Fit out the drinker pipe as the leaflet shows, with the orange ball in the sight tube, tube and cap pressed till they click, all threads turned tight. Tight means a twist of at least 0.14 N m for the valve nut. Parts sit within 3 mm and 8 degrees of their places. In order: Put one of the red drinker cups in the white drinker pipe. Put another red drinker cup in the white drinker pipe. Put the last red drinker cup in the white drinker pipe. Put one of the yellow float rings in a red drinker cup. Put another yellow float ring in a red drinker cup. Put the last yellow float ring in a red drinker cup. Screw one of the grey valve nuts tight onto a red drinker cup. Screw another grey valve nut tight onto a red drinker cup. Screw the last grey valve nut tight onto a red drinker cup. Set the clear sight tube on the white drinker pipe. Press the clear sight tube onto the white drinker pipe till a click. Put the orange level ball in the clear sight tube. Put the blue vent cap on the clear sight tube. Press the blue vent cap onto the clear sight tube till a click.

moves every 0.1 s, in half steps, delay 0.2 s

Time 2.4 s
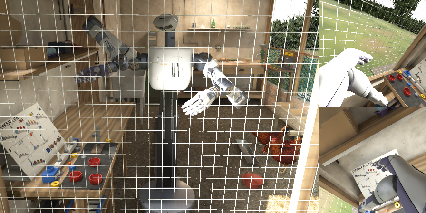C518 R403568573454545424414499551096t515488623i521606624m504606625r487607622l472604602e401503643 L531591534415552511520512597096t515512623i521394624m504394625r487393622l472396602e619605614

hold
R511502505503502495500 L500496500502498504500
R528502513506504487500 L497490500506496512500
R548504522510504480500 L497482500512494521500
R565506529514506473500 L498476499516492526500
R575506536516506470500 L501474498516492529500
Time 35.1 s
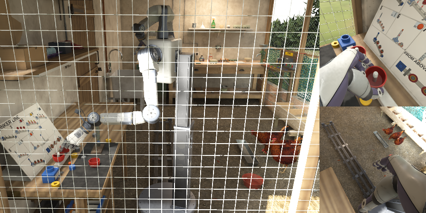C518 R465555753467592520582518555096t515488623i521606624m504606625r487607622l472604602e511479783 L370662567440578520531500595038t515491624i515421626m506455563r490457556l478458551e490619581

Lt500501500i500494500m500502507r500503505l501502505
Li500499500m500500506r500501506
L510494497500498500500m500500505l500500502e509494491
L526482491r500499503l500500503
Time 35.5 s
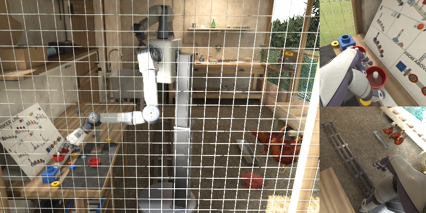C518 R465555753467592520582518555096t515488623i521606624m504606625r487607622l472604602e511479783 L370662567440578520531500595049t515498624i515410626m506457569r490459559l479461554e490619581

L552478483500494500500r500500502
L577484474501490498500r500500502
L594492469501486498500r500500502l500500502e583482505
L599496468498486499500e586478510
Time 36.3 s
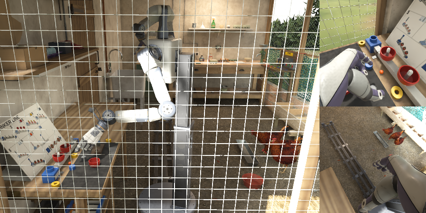C518 R465555753467592520582518555096t515488623i521606624m504606625r487607622l472604602e511479783 L397658558439579512519500598047t515496624i515410626m506457574r490460566l478461560e513612581

L591508469501488498500e567470526
L580506474500488500500e556474525
L557504479498492499500e538480519
L524502490
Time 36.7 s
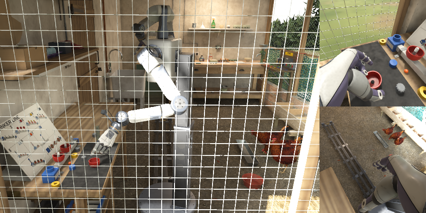C518 R465555753467592520582518555096t515488623i521606624m504606625r487607622l472604602e511479783 L418659551440580506509499600047t515496624i515410626m506457574r490460566l479461560e529606587

L504502498
hold
hold
hold
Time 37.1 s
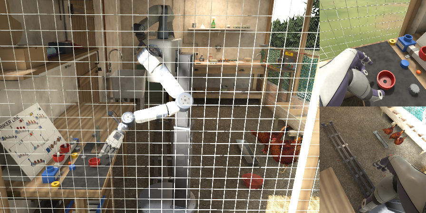C518 R465555753467592519582518555096t515488623i521606624m504606625r487607622l472604602e511479783 L425660548440580503506500600047t515496624i515410626m506457574r490460566l479461560e534603589

L480524500500498500500
L460550501e456532493
L456554500e454526482
L466546500e464520489
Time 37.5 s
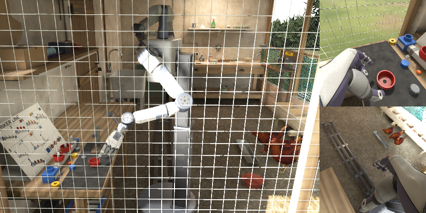C518 R466555753467592519582518555096t515488623i521606624m504606625r487607622l472604602e511479783 L424662548440580503505500600047t515496624i515410626m506457574r490460566l479461560e533605590

L477532501
L486520502
hold
hold
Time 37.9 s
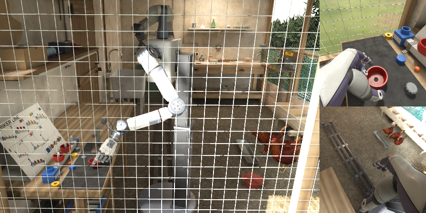C518 R465555753467592520582518555096t515488623i521606624m504606625r487607622l472604602e511479783 L416672548440580503505500600047t515496624i515410626m506457574r490460566l479461560e524610588

hold
hold
Lt500495500i500504500
hold
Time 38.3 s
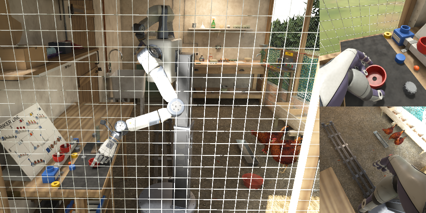C518 R465555753467592519582518555096t515488623i521606624m504606625r487607622l472604602e511479783 L415673548440580503505500600047t515496624i515410626m506457574r490460566l479461560e523611588

L500500500t500495500i500504500
Lt500496500i500504500
Lt500496500i500504500
Lt500496500i500504500
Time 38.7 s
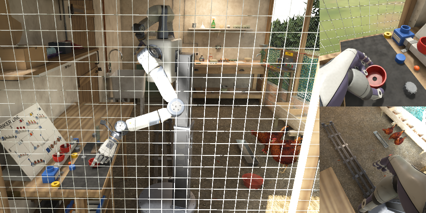C518 R465555753467592520582518555096t515488623i521606624m504606625r487607622l472604602e511479783 L415673548440580503505500600041t515491624i515414626m506457574r490460566l479461560e523611588

Lt500497500i500504500
Lt500501500i500501500
Lt500496500i500505500r500500499l500500499
Lt501491499i501509499m500500497r500500497l500500497
Lt501488499i501511499
Lm500500497r500500497l501500497
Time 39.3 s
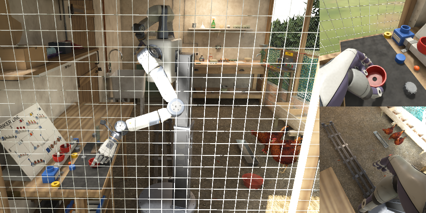C518 R465555753467592520582518555096t515488623i521606624m504606625r487607622l472604602e511479783 L415673548440580503505500600035t515488624i515419626m506457574r490460566l479461559e523611588

L498490503t501487499i501512499m500500497r500500497
L490470510m500500497r500500497l501499498
L474454526m500500497r500500497l500500498
L455450546e477512498
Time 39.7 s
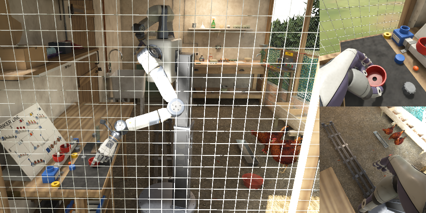C518 R465555753467592520582518555096t515488623i521606624m504606625r487607622l472604602e511479783 L415671549440580503505500600034t515487624i515420626m506457569r490460562l479461556e523611588

L439450562m500500497r500499497l500500498e460524504
L432454567e449532510
L431458569e441534517
L431462569m500499498r499499498l500499499e433534521
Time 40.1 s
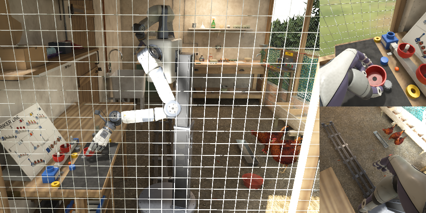C518 R465555753467592520582518555096t515488623i521606624m504606625r487607622l472604602e511479783 L404661559440580503505500600034t515487624i515420626m506457566r491459558l479461553e518614588

L431464569e428534525
L430466571e426532528
L429470572m500499499r500499499l500499499e421528532
L429474572e419524538
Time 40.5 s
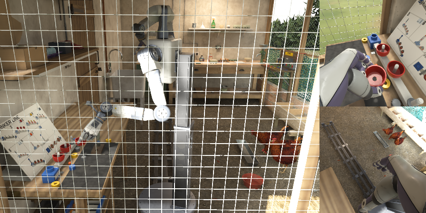C518 R465555753467592520582518555096t515488623i521606624m504606625r487607622l472604602e511479783 L389652574440580503505500600034t515487624i515420626m506456563r490458556l478459552e504621592

L434484568e423518539
L443498560e436512528
L461506541e456504510
L483502517e480500498
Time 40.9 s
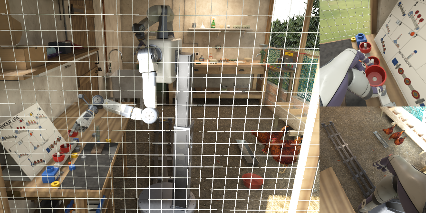C518 R465555753467592520582518555096t515488623i521606624m504606625r487607622l472604602e511479783 L375648589440580503505500600034t515487624i515420626m506455563r490457556l478459551e487626600

L496500502
hold
hold
L502510501502502501500
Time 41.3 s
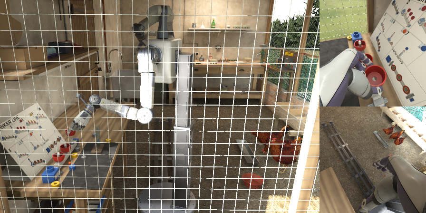C518 R465555753467592520582518555096t515488623i521606624m504606625r487607622l472604602e511479783 L371648593440580503505500600034t515487624i515420626m506455563r490457556l478459551e481627601

L502520501
L503524500
L500522500
L500528500
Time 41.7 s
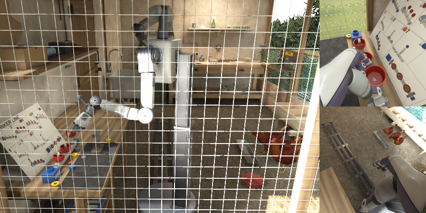C518 R465555753467592519582518555096t515488623i521606624m504606625r487607622l472604602e511479783 L371651593440580504505499600034t515487624i515420626m506455563r490457556l478459551e482627601

L500534500
L500536500
L500532500
L500524500e500498497
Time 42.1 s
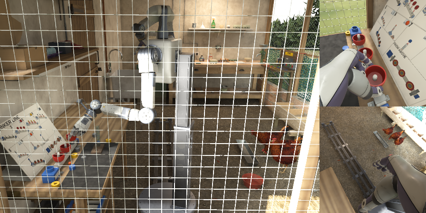C518 R465555753467592519582518555096t515488623i521606624m504606625r487607622l472604602e511479783 L371658593440580504506499600034t515487624i515420626m506455563r490457556l478459551e483627602

L500516500
hold
hold
Lt500491499i501509499
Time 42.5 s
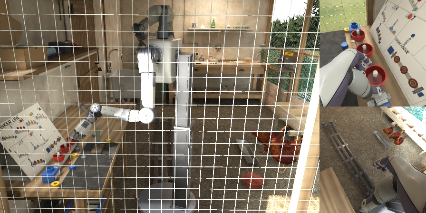C518 R465555753467592520582518555096t515488623i521606624m504606625r487607622l472604602e511479783 L371662593440580504505499600035t515487624i515420626m506455563r490457556l478459551e484627602

Lt500497500i500503500
Lt500501500i500499500
Lt500503500i500497500
Lt500505500i500495500
Lt500506500i500494500m500501505r500500503l500500503
L500500500t500504500i500496500m500502507r500501504l500501503
Li500499500m500502508r500502507l501502506
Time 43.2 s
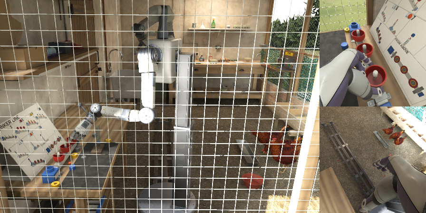C518 R465555753467592520582518555096t515488623i521606624m504606625r487607622l472604602e511479783 L371662593440580504505499600040t515490625i515416626m506455563r490457556l478459551e484627602

L500496500m500500506r500501504l500501503
L503476500r500500503l500500503
L508452503t500499500m500499502r500500502l500500502
L526436511498498499500r500500502e512496487
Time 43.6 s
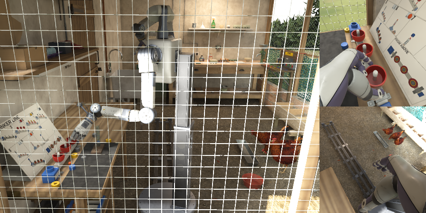C518 R465555753467592520582518555096t515488623i521606624m504606625r487607622l472604602e511479783 L371662593440580504506499600044t515494624i515413626m506457572r490459562l478460556e484627602

L550428523498496499500m500500501r500500502e524494480
L567432530l501500501e536494481
L578440536501496498500r500501501e546496494
L584450538r500501501e547492489
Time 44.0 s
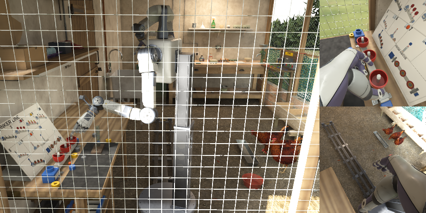C518 R465555753467592520582518555096t515488623i521606624m504606625r487607622l472604602e511479783 L377649595440580502504500600044t515494624i515413626m506456574r490459565l478460558e486626600

L587460540501496498500l500501501e548488480
L590472542e556488491
L592482543501498498500e562486503
L594496545500496497500e558480487
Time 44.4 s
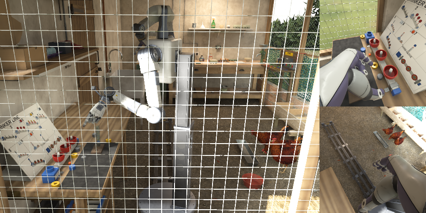C518 R465555753467592520582518555096t515488623i521606624m504606625r487607622l472604602e511479783 L394638603441580501502500600044t515494624i515413626m506456574r490460566l479461559e496625597

L594512545e560474484
L585536539500496500500e568474494
L576558535501496498500e568474504
L556578528e553478506
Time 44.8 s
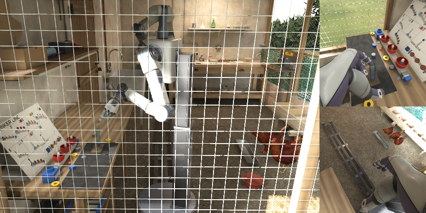C518 R465555753467592519582518555096t515488623i521606624m504606625r487607622l472604602e511479783 L414637613441581500500500600044t515494624i515413626m506456574r490460566l479461560e510620595

L539590521501498498500e532486503
L523590512e498496486
L511576505501498498500e481502482
L502546501e485502490
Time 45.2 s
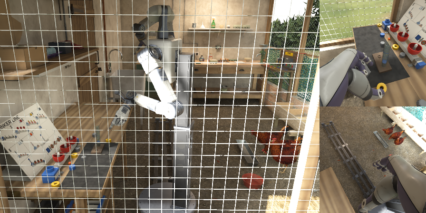C518 R466555753467592520582518555096t515488623i521606624m504606625r487607622l472604602e511479783 L427652619442581499497500600044t515494624i515413626m506456574r490460566l479461560e521616596

hold
L501500498498500499500
hold
hold
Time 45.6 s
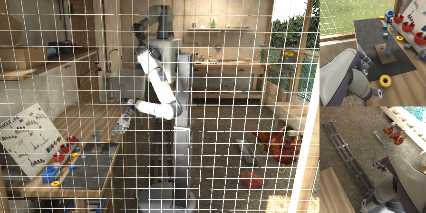C518 R465555753467592520582518555096t515488623i521606624m504606625r487607622l472604602e511479783 L429663619442582498496499600044t515494624i515413626m506456574r490460566l479461560e518616594

L483524507490498500500t500495500i500505500
L466548513483498500500t500499500i500501500
L463552510488500499500t500494500i500506500m500500499r500500499l500499498
L470546501496500499500t500496500m500500501r500499500l501500500
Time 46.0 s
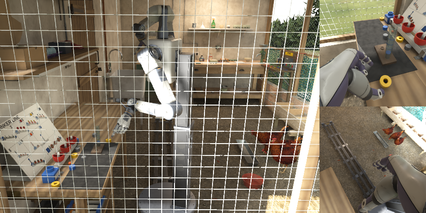C518 R466555753467592520582518555096t515488623i521606624m504606625r487607622l472604602e511479783 L428665620442582495496503600042t515493625i515414626m506456574r490460566l479461560e517618595

L479532495m500500501e476510503
L485520497t500497500i500504500r500500501l500500501
L494510498t500497500
Li500504500m500500499r500500499
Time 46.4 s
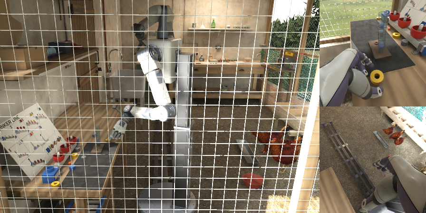C518 R465556753467592519582518555096t515488623i521606624m504606625r487607622l472604602e511479783 L421674620443581490495509600034t515488625i515419626m506456575r490459566l479461560e510622600

Li500501500r500500499
hold
Lt500496500i500506500
Lt500495500r500500501
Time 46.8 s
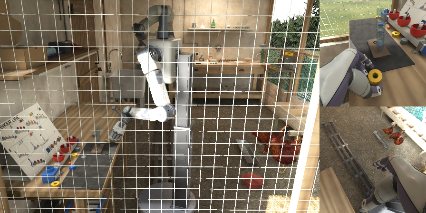C518 R465555753467592520582518555096t515488623i521606624m504606625r487607622l472604602e511479783 L420676620443581490495508600030t515485624i515423626m506456574r490460566l478461560e509622600

Lt500495500i500506500m500500501
Lt500495500i500506500
Lt500496500i500506500
Lt500499500i500502500
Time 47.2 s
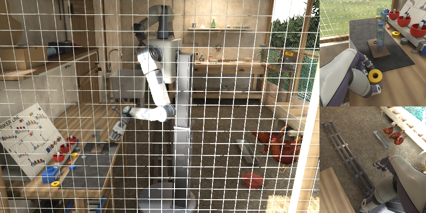C518 R465555753467592520582518555096t515488623i521606624m504606625r487607622l472604602e511479783 L420676620443581490495508600023t515480625i515429626m506456574r490460566l478461560e509622600

Lt500496499i500505498m500500499r500500499l501500499
Lt500491498i501509497m500500497r500500497l501500497
L500496500t501488498i502512497
L498474499t501488498m500500497r500500497l501500497
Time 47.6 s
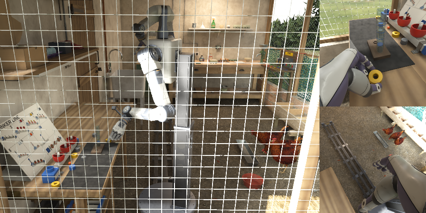C518 R465555753467592519582518555096t515488623i521606624m504606625r487607622l472604602e511479783 L420676620443581490495508600020t515479625i515432626m506456574r490460566l479461560e509622600

L498448499m500500497r500500497l501500497
L493422495502500501500i501511497m500500497r500500497e502494487
L486408492503500500500m500500497r500500497l500500498e493496485
L473404486503500500500e482502487
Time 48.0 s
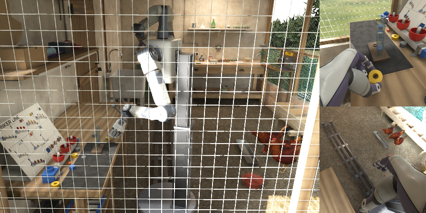C518 R465555753467592520582518555096t515488623i521606624m504606625r487607622l472604602e511479783 L420670620443581491495508600019t515478624i516433625m507456570r490460562l479461556e510622599

L460406477503500500500m500500497r500499497l500500498e469508492
L443420469504500501500e453512491
L429434462m500500497l500499498e450516508
L418456454502500501500m500500497r499499498e449518520
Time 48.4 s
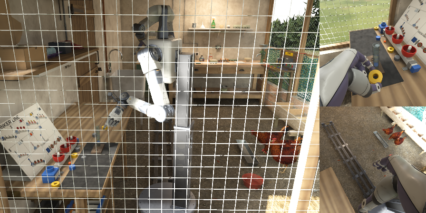C518 R465555753467592520582518555096t515488623i521606624m504606625r487607622l472604602e511479783 L415650617443582493495506600019t515478624i516433625m507456567r491460559l479461553e506622597

L412478452503500500500e439514510
L410498451503500500500e433506494
L407514448503500502500t501488497m500499499r500498499l500499499e434502490
L411528449503500502500e439500489
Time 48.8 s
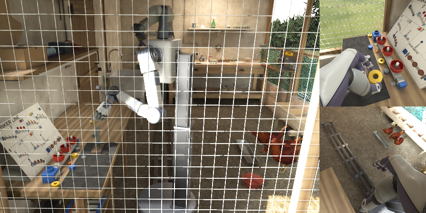C518 R465555753467592519582518555096t515488623i521606624m504606625r487607622l472604602e511479783 L398640608443582495496503600019t515478624i515433625m507456563r490459556l479460552e494625598

L418538454503500500500e445498491
L432546461503500500500e456496493
L449550471e470496498
L473534486502500501500e486498500
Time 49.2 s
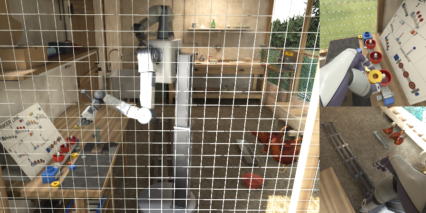C518 R465555753467592520582518555096t515488623i521606624m504606625r487607622l472604602e511479783 L378645597443582497496501600019t515478624i515433625m507455562r490457556l478459551e481626596

hold
hold
hold
hold
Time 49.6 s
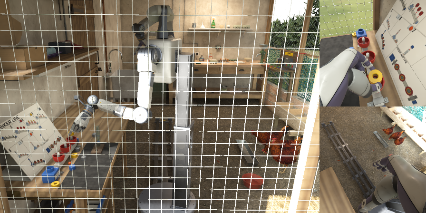C518 R465555753467592520582518555096t515488623i521606624m504606625r487607622l472604602e511479783 L371652593443582498495499600019t515478624i515433625m507455562r490457556l478459551e476625596

L501508498
L501516496498500499500
L501518496
L500518500
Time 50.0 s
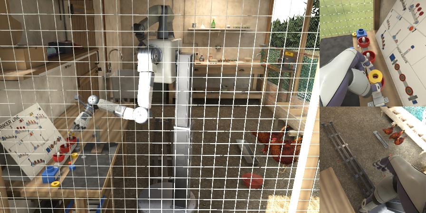C518 R465555753467592520582518555096t515488623i521606624m504606625r487607622l472604602e511479783 L371652593443582498496499600019t515478624i515433625m507455562r490457556l478459551e477625596

L502520501
L500520500
L500512500
hold
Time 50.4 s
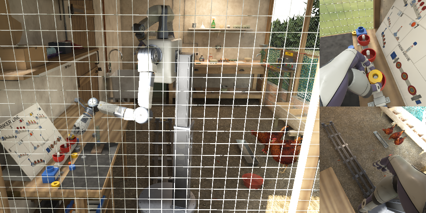C518 R465555753467592520582518555096t515488623i521606624m504606625r487607622l472604602e511479783 L371656593443582497496500600019t515478624i515433625m507455562r490457556l478459551e477625596

hold
hold
Lt501494499i501506499
Lt499500500i500501500
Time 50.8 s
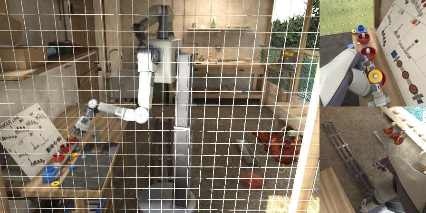C518 R465555753467592520582518555096t515488623i521606624m504606625r487607622l472604602e511479783 L371658593443582497495500600019t515478624i515433625m507455562r490457556l478459551e478625597

Lt500502500i500498500
Lt500504500i500496500
Lt500507500i500491500m500501503r500501502l500501501
Lt500505500i500492500m500502507r500504503l500501503
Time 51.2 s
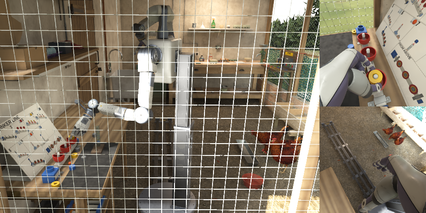C518 R465555753467592520582518555096t515488623i521606624m504606625r487607622l472604602e511479783 L371658593443582497495500600021t515480624i515431625m507455562r490457556l478459551e478625597

Lt500502500m500501508r500501505l501502506
Lt500499500m500500506r500501504
L508492496m500500505
L521476488r500499504l500500502
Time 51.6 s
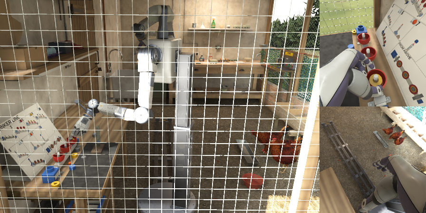C518 R465555753467592520582518555096t515488623i521606624m504606625r487607622l472604602e511479783 L371658593443582497495500600030t515485624i515423625m507457569r490460559l478460554e478625597

L529474462500504503500r500499503l500500502e535488461
L533488426500506503500r500500502e547476438
L530500399499508504500r500500502l500500502e552468431
L525506393499508504500r500501501e549466434
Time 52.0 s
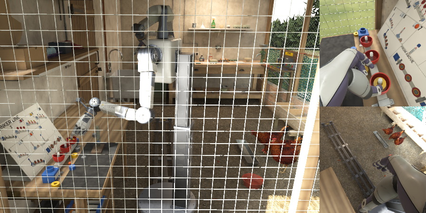C518 R465556753467592519582518555096t515488623i521606624m504606625r487607622l472604602e511479783 L375654589442582498496500600029t515484624i515422625m507457574r490459564l479461558e482624593

L521510392500508503500r500501501e544464438
L519510394500508503500e538460443
L521512392500506503500e536458447
L521514392499506504500e529458452
